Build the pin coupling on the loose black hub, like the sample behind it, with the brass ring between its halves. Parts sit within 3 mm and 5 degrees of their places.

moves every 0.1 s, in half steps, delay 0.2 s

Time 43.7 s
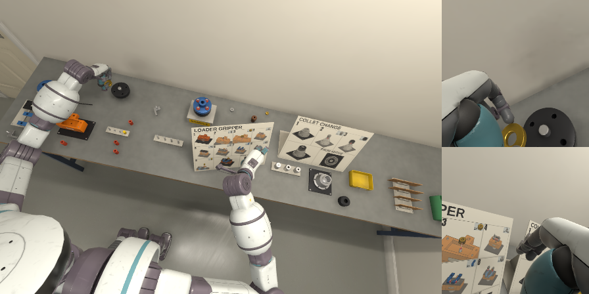C568 R562736325523594526563466570119t521486652i530630654m506630655e567729187 L366765442500600499495499400022t524472634i525414636m509445579e305741322

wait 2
L509504504
L520510509
L534518514e524500512
L541524516
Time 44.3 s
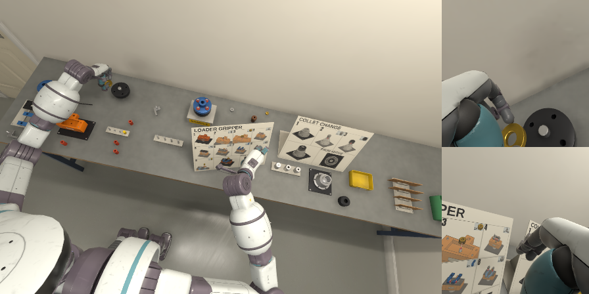C568 R561736325523594526563466570119t521486652i530630654m506630655e567729187 L367766443500600499495499400022t524472634i525414636m509445579e306742323

L537528515502500500500
L528534511
L517532506502502500500
L507526504
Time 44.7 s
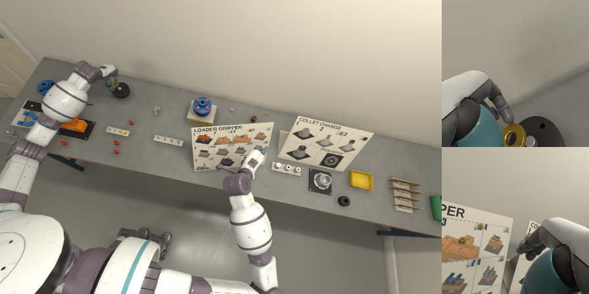C568 R562736325523594526563466570119t521486652i530630654m506630655e567728187 L373770446500600499495499400022t524472634i525414636m509445579e312742325

L502520500
L502514500
hold
hold
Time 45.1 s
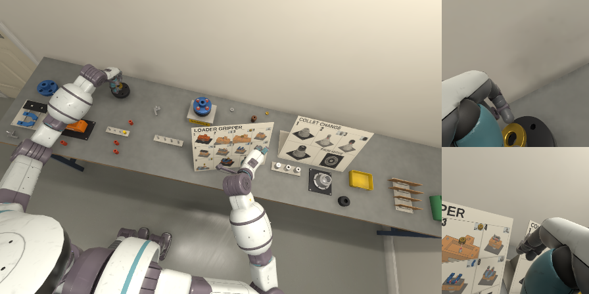C568 R562736325523594526563466570119t521486652i530630654m506630655e567729187 L376776447499600500494500400022t524472634i525414636m509445579e314744325

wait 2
L500500500500500502500
L500504498501498504500
L500504498501498504500
L499506498501500504500
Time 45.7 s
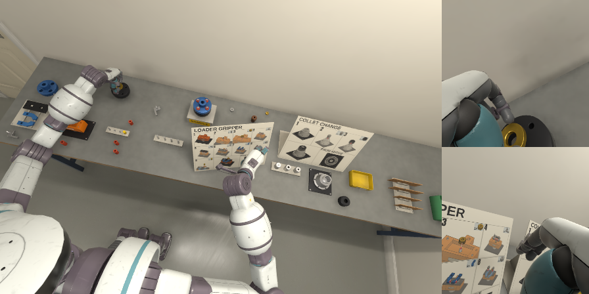C568 R562736325523594526563466570119t521486652i530630654m506630655e567729187 L377777447499600500494500400022t524472634i525414636m509445579e315745325

L498504500501500504500
L500508500
L500506500
L500504500
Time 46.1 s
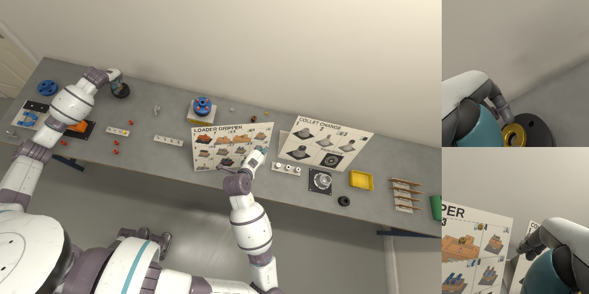C568 R562736325523594526563466570119t521486652i530630654m506630655e567729187 L376779447496600501495501400022t524472634i525414636m509445579e315745325

L500502500
L500504500
L500504500
L500504500
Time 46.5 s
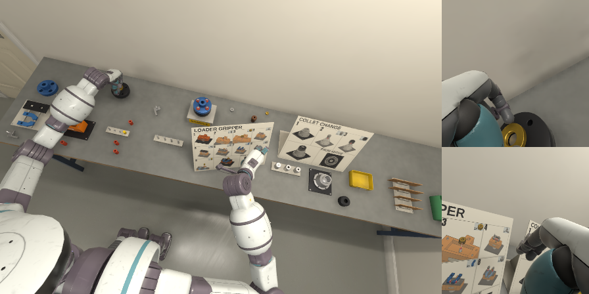C568 R562736325523594526563466570119t521486652i530630654m506630655e567729187 L376780447496600501495501400022t524472634i525414636m509445579e315745325

L500504500
L500504500
L500506500
L500506500
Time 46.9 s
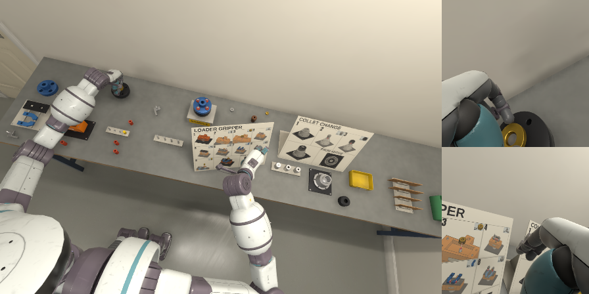C568 R562736325523594526563466570119t521486652i530630654m506630655e567729187 L376781447496600501495501400022t524472634i525414636m509445579e315746324

L500510500
L500510500
L500510500
L500506500
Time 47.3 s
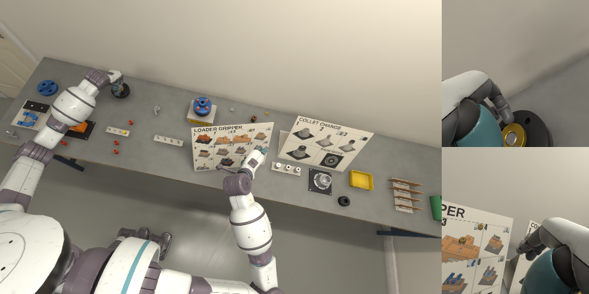C568 R562736325523594526563466570119t521486652i530630654m506630655e567729187 L376782447496600501495501400022t523472634i525414636m509445579e315746324

L500504500
L500506500
hold
hold
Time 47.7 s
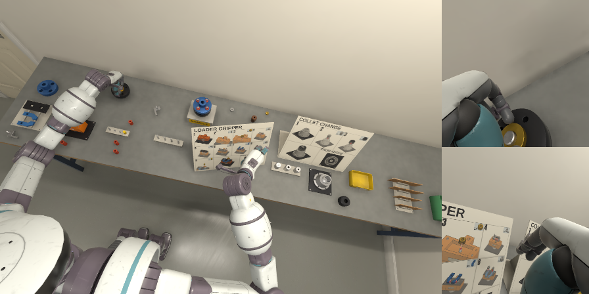C568 R562736325523594526563466570119t521486652i530630654m506630655e567729187 L376783447496600501495501400022t523472634i525414636m509445579e316746324

L500500500
hold
hold
hold
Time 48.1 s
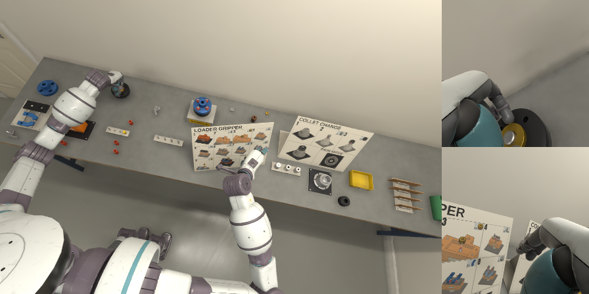C568 R562736325523594526563466570119t521486652i530630654m506630655e567729187 L376783447496600501495501400022t524472634i525414636m509445579e316747324

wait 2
Lt501494498i501507497
Lt500499500i500501500
Lt500501500i500499500
hold
Lt500502500i500498500
Lt500504500i499495500m500501505
Lt500504500i499495499m500502509
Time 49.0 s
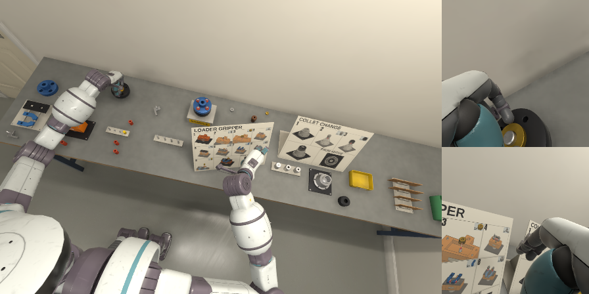C568 R562736325523594526563466570119t521486652i530630654m506630655e567729187 L376783447496600501495501400024t524473634i525413636m509445579e316747324

Lt501502500m500502509
Lt501500499m500500508
hold
Lm500499503
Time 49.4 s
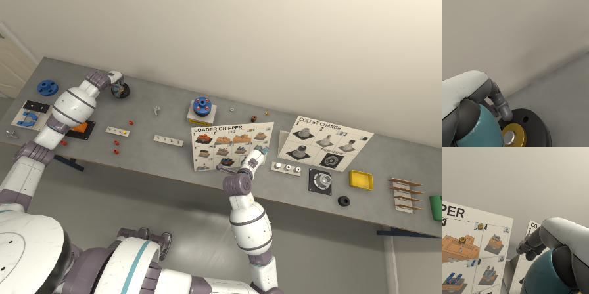C568 R562736325523594526563466570119t521486652i530630654m506630655e567729187 L376783447496600501495501400029t524476634i524408636m509447588e316747324

hold
Lm500499501
hold
L500498500
L500494500
L500488500
L500478500
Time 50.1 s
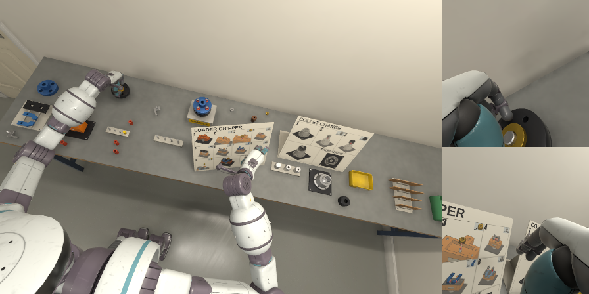C568 R562736325523594526563466570119t521486652i530630654m506630655e567729187 L376783447496600501495501400029t524476633i524408636m509445593e316746324

L500468500
L500456500
L500444500
L502426500
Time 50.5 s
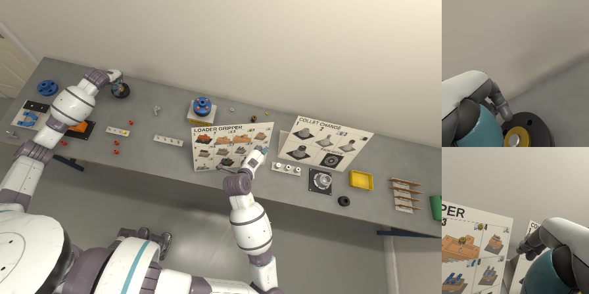C568 R562736325523594526563466570119t521486652i530630654m506630655e567729187 L376779447496600501495501400029t524476633i524408636m509445593e315745325

L502426500
L500442498
L500468500
hold
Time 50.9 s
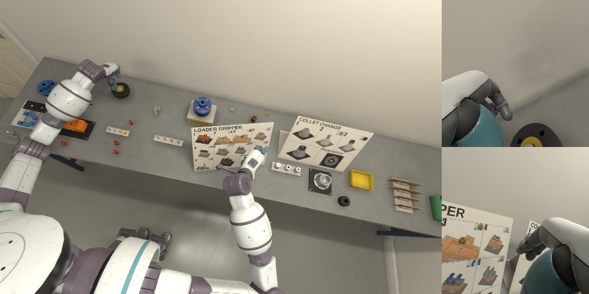C568 R562736325523594526563466570119t521486652i530630654m506630655e567729187 L376765447496600501495501400029t524476633i524408636m509445593e315741327

hold
L500500500
hold
hold
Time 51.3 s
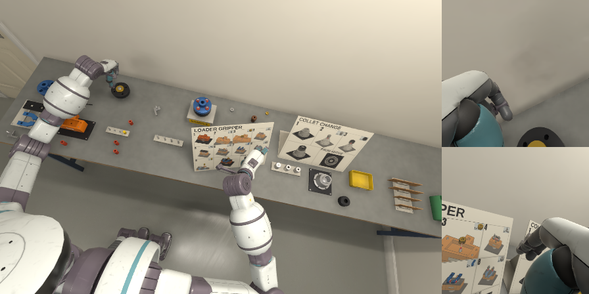C568 R562736325523594526563466570119t521486652i530630654m506630655e567729187 L376761447496600501495501400029t524476633i524408636m509445593e315739328

hold
L498500500
hold
hold
hold
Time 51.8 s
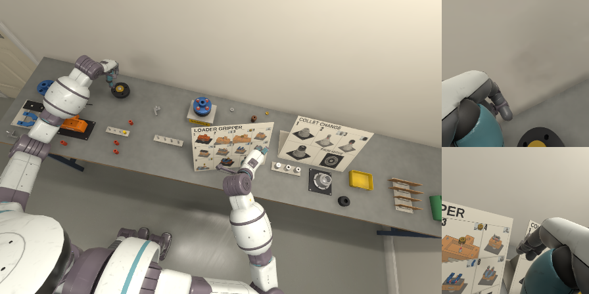C568 R562736325523594526563466570119t521486652i530630654m506630655e567729187 L376761447495600501495501400029t524476633i524408636m509445593e315739328

Lt500500501i500499501
Lt500505509i498492510
Lt501517518i497479518
Lt500528518i498473516
Lt500531509i500474505
Lt497520501
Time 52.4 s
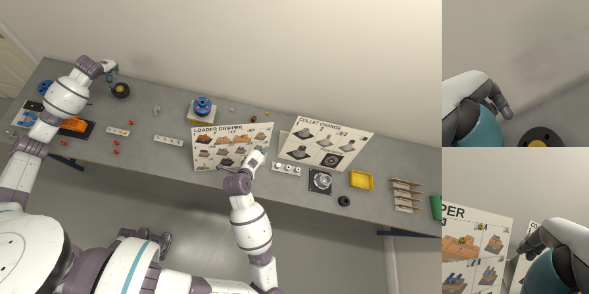C568 R562736325523594526563466570119t521486652i530630654m506630655e567729187 L376761447495600501495501400041t525483643i522397648m509445593e315739328

hold
Lt498503499
hold
Lt499501500
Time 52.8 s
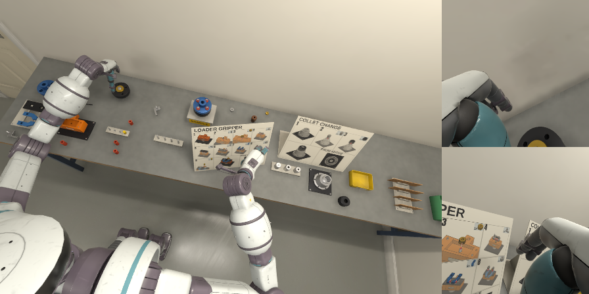C568 R562736325523594526563466570119t521486652i530630654m506630655e567729187 L376761447496600501495501400083t522513652i522375654m509445593e315739328

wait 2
L511500490502502499500t499496501i499504500
L522498479504506499500t499493501i499507500
L535498465509510498500t500491501i500509499
L546496456515512498500t500489501i500507499e476522473
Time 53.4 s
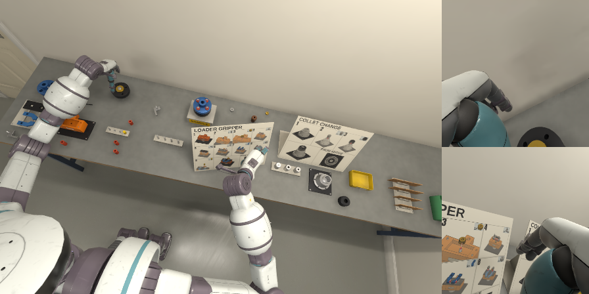C568 R562736325523594526563466570119t521486652i530630654m506630655e567729187 L377761446496600501495501400082t521513652i522378655m509445593e315740328

L555496445522514495500t500490500i500507499
L561496437525518492500t500494499i500508500
L571498429525520490500t500497498i500510500
L577498422523522489500t500495500i500510500
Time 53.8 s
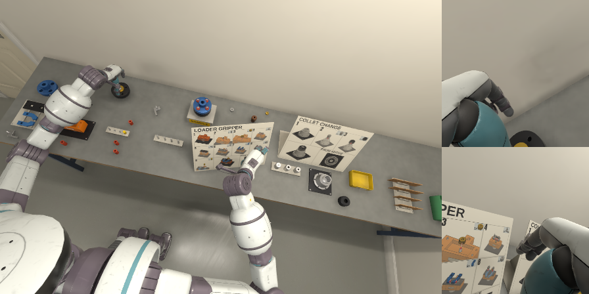C568 R562736325523594526563466570119t521486652i530630654m506630655e567729187 L386760438498599512487512402062t521499655i521388655m509445593e310745323

L581498421516522494500t500492500i500511500
L583498424507522496500t500490500i500511500
L584498426503522497500t500489500i501511500e510514492
L584500426500524498500t500489500i501511500
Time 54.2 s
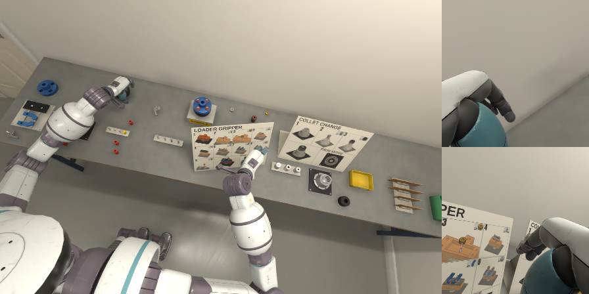C568 R561736325523594526563466570119t521486652i530630654m506630655e567729187 L402759423507596528474529408050t521493653i521401655m509445593e307753314

L584500426500524498500t500489500i501511500
L585502424500522498500t500490500i500504500
L583506424500522498500t500490500i500504500
L582508426498522500500t500489500i500502500
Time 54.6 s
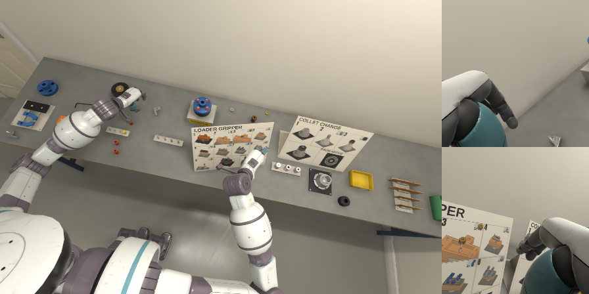C568 R562736325523594526563466570119t521486652i530630654m506630655e567728187 L419759407513595529459531414029t521480653i523415655m509445593e310756312

L584512426498522500500t500499500i500503500e528512503
L584514426498522500500t501490498i502512497m500500498
L582518427498524500500t500498500i500500501m499500500
L582520427496524501500t500499500i500499500
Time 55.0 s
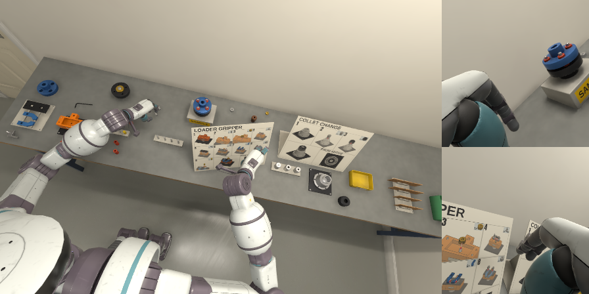C568 R562736325523594526563466570119t521486652i530630654m506630655e567728187 L435760393517595527448531420017t521469653i523419655m509445593e316760312

L574520434498520501500t501493499i501504499m500500499
L566520440498518501500t500499500i500497500m500500501
L556518450498516500500
L543514461500512498500i499494501
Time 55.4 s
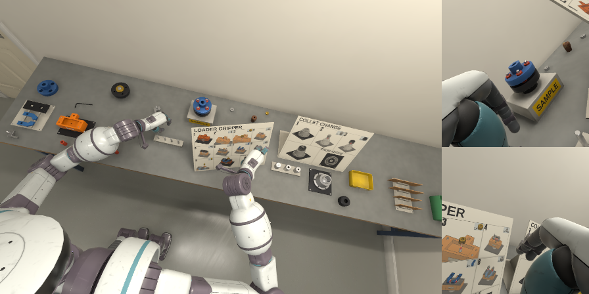C568 R562736325523594526563466570119t521486652i530630654m506630655e567728187 L454764376520595522435530430011t522465653i524424654m508445592e324764312

L530510472501508496500
L519508482500506498500
L510504492
hold
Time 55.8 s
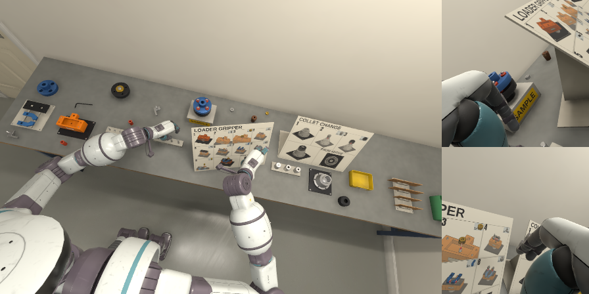C568 R562736325523594526563466570119t521486652i530630654m506630655e567728187 L463767368523595521429531437012t522465653i524419655m508445593e329766311

L500500500
hold
L500502498
L505512497
L512524495500500498500e501506494
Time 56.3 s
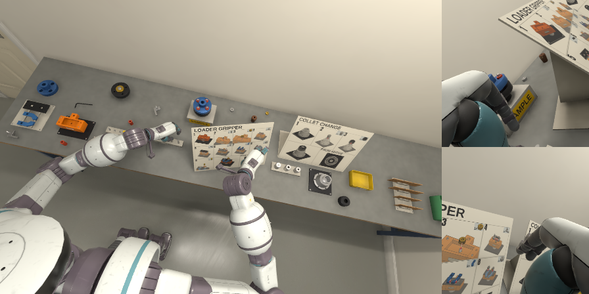C568 R562736325523594526563466570119t521486652i530630654m506630655e567729187 L465768367523595520428531438013t522465653i524419655m508445593e330767311

L516536492e503512488
L515542491e504516483
L510542492500502500500
L505536497
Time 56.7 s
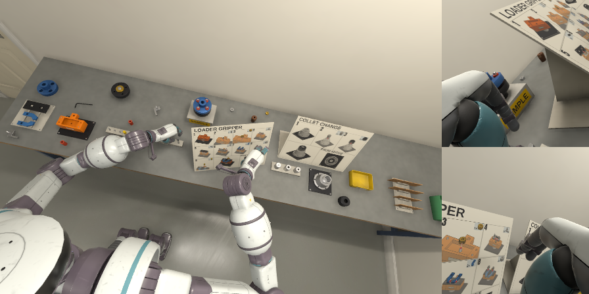C568 R562736325523594526563466570119t521486652i530630654m506630655e567729187 L467772366524595520428531438013t522465653i524419655m508445593e330768310

L502526500
L500518500
L500510500
hold
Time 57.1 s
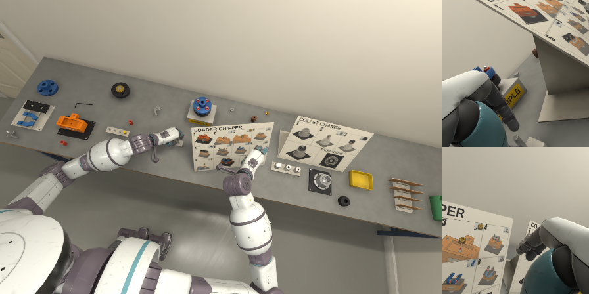C568 R562736325523594526563466570119t521486652i530630654m506630655e567729187 L468780365524595520428531438013t522465653i524419655m508445593e330771307

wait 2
L500498502t500497500i500502500
L499498504t500496500i500504500
Lt500496500
Lt499496500i500504500
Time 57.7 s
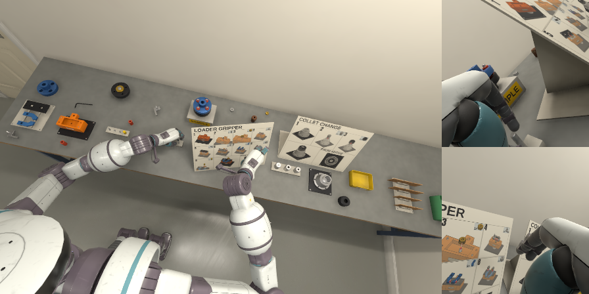C568 R562736325523594526563466570119t521486652i530630654m506630655e567729187 L468781365524595520428531438012t522465653i524419655m508445593e330771306

Lt499497500i500504500
Lt500497500i501504500
Lt500496500i500504500
Li500504500
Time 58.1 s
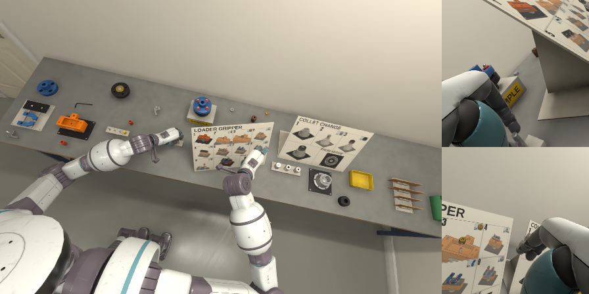C568 R562736325523594526563466570119t521486652i530630654m506630655e567729187 L468781365524595520428531438004t521459653i524425655m508445593e330771306

Lt500496500i500504500
Lt500499499i500502499m500500499
Lt501495498i501505498m500500497
Lt501492497i501508497m500501496
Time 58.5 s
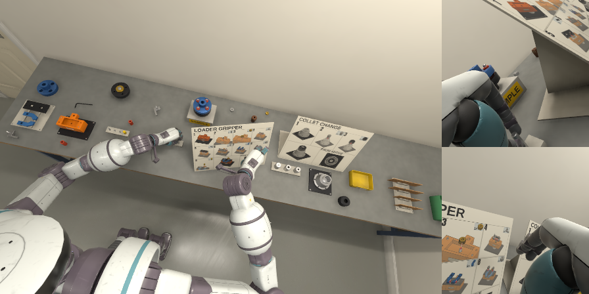C568 R562736325523594526563466570119t521486652i530630654m506630655e567729187 L468781365524595520428531438000t521457653i524428655m508445593e330771306

Lm500500496
Lt501492498m500500496
Lm501500496
Lm501500496
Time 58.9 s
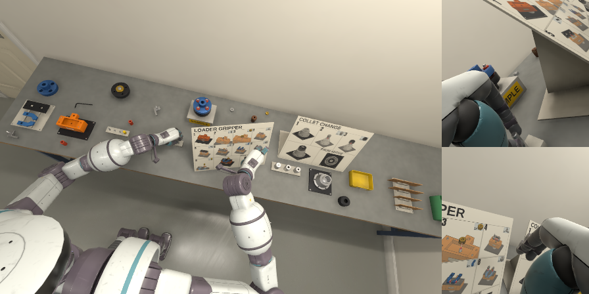C568 R562736325523594526563466570119t521486652i530630654m506630655e567729187 L468781365524595520428531438000t521456652i524430654m508446589e330771306

L500500500m500500496
hold
L500494500m500500496
L500486500
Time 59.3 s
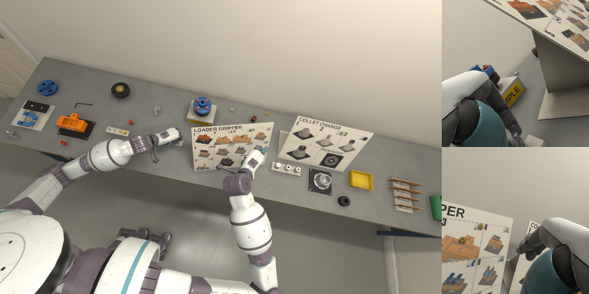C568 R562736325523594526563466570119t521486652i530630654m506630655e567729187 L468781365524595520428531438000t521456653i524430654m509445584e330771306

L500470500
L500458500m500499498
L500442500
L500430500
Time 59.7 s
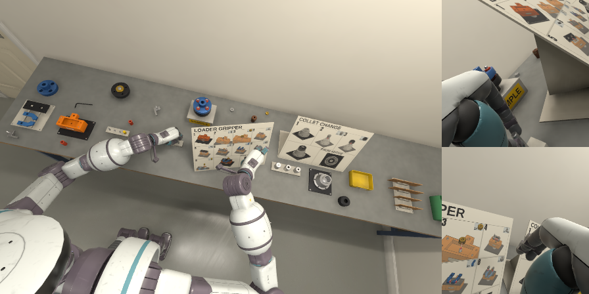C568 R562736325523594526563466570119t521486652i530630654m506630655e567729187 L468778365524595520428531438000t521456653i524430654m509445580e330770307

L500430502
L500442500498500500500
L500464500
L500484500
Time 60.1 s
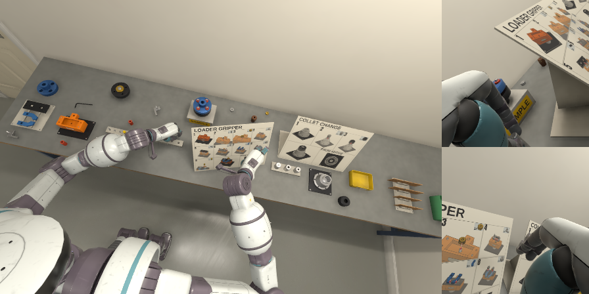C568 R562736325523594526563466570119t521486652i530630654m506630655e567728187 L468766365524595520428532438000t521455653i524430654m509444579e333766312

hold
hold
L492496508500498500500
L479492518500494502500
